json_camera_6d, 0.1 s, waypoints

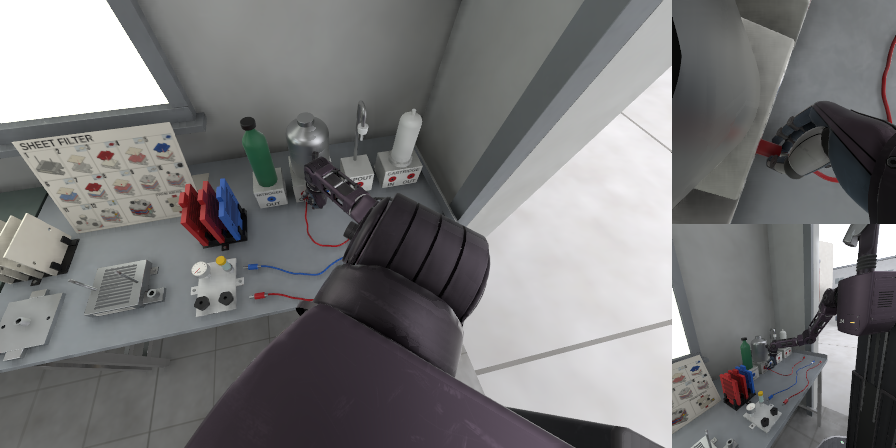R -98 -87 863, -69 17 70, 71 39 59, 13, tips 14 24 105, 20 50 106, 4 48 106, -9 36 47, -18 35 43. Base. Head -61 59. Camera 1560, 0 -52 -85
{"arm": {"position": [-0.098, -0.087, 0.863], "rotation": [0.168, -0.906, 0.388, 0.706, 0.385, 0.594], "gripper": 0.013, "thumb": [0.014, 0.024, 0.105], "index": [0.020, 0.050, 0.106], "middle": [0.004, 0.048, 0.106], "ring": [-0.009, 0.036, 0.047], "little": [-0.018, 0.035, 0.043]}, "base": [0.000, 0.000, 0.000], "head": [-1.057, 1.022]}

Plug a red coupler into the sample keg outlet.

{"arm": {"position": [-0.099, -0.086, 0.862], "rotation": [0.163, -0.904, 0.394, 0.709, 0.386, 0.591], "gripper": 0.016, "thumb": [0.014, 0.022, 0.104], "index": [0.021, 0.052, 0.106], "middle": [0.004, 0.051, 0.105], "ring": [-0.009, 0.036, 0.047], "little": [-0.018, 0.035, 0.043]}, "base": [0.000, 0.000, 0.000], "head": [-1.042, 1.013]}
